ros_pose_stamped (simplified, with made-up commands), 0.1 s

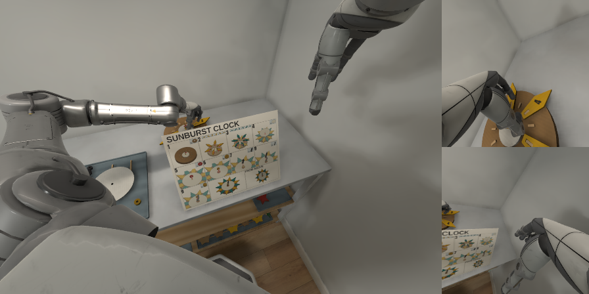R 449 2 1325, 0 0 -100, 100 0 0, 104, tips 9 -10 133, 25 112 135, 7 113 135, -11 113 131. L 616 416 947, 0 0 -100, -100 4 0, 19, tips 16 -26 122, 17 -76 123, 7 -47 80, -11 -43 71. Base. Head 26 49. Camera 125 36 1480, 59 29 -76, 44 -90 0
right_pose: {position: {x: 0.4490, y: 0.0021, z: 1.3247}, orientation: {x: -0.707, y: -0.707, z: 0.001, w: 0.000}}
right_gripper: {position: 0.1037}
right_thumb: {thumb_x: 0.0088, thumb_y: -0.0100, thumb_z: 0.1331}
right_index: {index_x: 0.0249, index_y: 0.1123, index_z: 0.1349}
right_middle: {middle_x: 0.0065, middle_y: 0.1127, middle_z: 0.1353}
right_ring: {ring_x: -0.0114, ring_y: 0.1131, ring_z: 0.1313}
left_pose: {position: {x: 0.6161, y: 0.4160, z: 0.9465}, orientation: {x: -0.691, y: 0.723, z: 0.000, w: 0.003}}
left_gripper: {position: 0.0188}
left_thumb: {thumb_x: 0.0158, thumb_y: -0.0264, thumb_z: 0.1215}
left_index: {index_x: 0.0174, index_y: -0.0757, index_z: 0.1233}
left_middle: {middle_x: 0.0065, middle_y: -0.0471, middle_z: 0.0798}
left_ring: {ring_x: -0.0110, ring_y: -0.0432, ring_z: 0.0710}
base: {forward: 0.0000, left: 0.0000, turn_left: 0.000}
head: {pan: 0.454, tilt: 0.857}

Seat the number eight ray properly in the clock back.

right_pose: {position: {x: 0.4489, y: 0.0022, z: 1.3247}, orientation: {x: -0.707, y: -0.707, z: 0.001, w: 0.000}}
right_thumb: {thumb_x: 0.0088, thumb_y: -0.0099, thumb_z: 0.1331}
right_index: {index_x: 0.0249, index_y: 0.1122, index_z: 0.1349}
right_ring: {ring_x: -0.0114, ring_y: 0.1130, ring_z: 0.1314}
left_pose: {position: {x: 0.6068, y: 0.4288, z: 0.9645}, orientation: {x: -0.597, y: 0.802, z: 0.001, w: 0.000}}
left_gripper: {position: 0.0194}
left_thumb: {thumb_x: 0.0155, thumb_y: -0.0262, thumb_z: 0.1216}
left_index: {index_x: 0.0172, index_y: -0.0760, index_z: 0.1230}
left_middle: {middle_x: 0.0065, middle_y: -0.0469, middle_z: 0.0796}
left_ring: {ring_x: -0.0110, ring_y: -0.0435, ring_z: 0.0702}
